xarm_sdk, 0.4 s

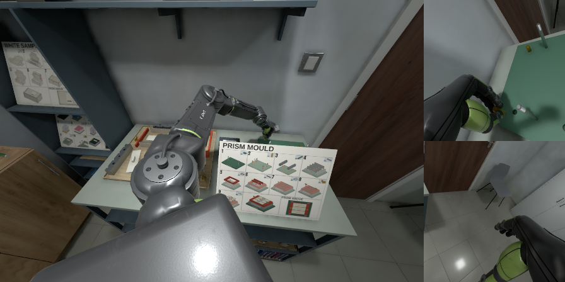R 331 -379 1211, 0 0 -100, 100 1 0, 96, tips 15 -12 123, 21 106 124, 4 106 125, -13 107 122, -28 104 102. L 604 518 883, 8 4 -100, -98 -19 -8, 1, tips 16 -38 124, 24 -54 125, 6 -54 126, -10 -43 56, -22 -42 51. Base. Head 66 43. Camera 56 75 1433, 30 67 -68, 91 -41 0
right.set_servo_cartesian([331.4, -379.1, 1210.6, 179.8, 0.0, 90.5])
right.set_gripper_position(850)
right.move_thumb(15.0, -12.0, 123.1)
right.move_index(21.1, 105.7, 124.2)
right.move_middle(4.0, 106.3, 125.3)
right.move_ring(-12.5, 106.7, 121.6)
right.move_little(-28.1, 104.4, 102.2)
left.set_servo_cartesian([603.7, 517.6, 882.9, -175.2, 1.1, -78.8])
left.set_gripper_position(11)
left.move_thumb(16.2, -37.6, 123.6)
left.move_index(23.9, -54.0, 125.2)
left.move_middle(5.6, -53.7, 125.6)
left.move_ring(-10.1, -42.9, 55.7)
left.move_little(-21.8, -41.9, 50.6)
base.move(0.0, 0.0, 0.0)
head.move(65.9, 43.1)

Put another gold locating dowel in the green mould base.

right.set_servo_cartesian([330.6, -378.6, 1210.5, 179.8, 0.0, 90.5])
left.set_servo_cartesian([606.2, 515.0, 864.3, -175.2, 1.2, -77.8])
left.set_gripper_position(0)
left.move_thumb(14.2, -47.6, 120.6)
left.move_index(21.9, -49.0, 123.2)
left.move_middle(5.6, -47.2, 122.1)
left.move_ring(-10.2, -42.9, 55.5)
left.move_little(-21.4, -41.9, 50.6)
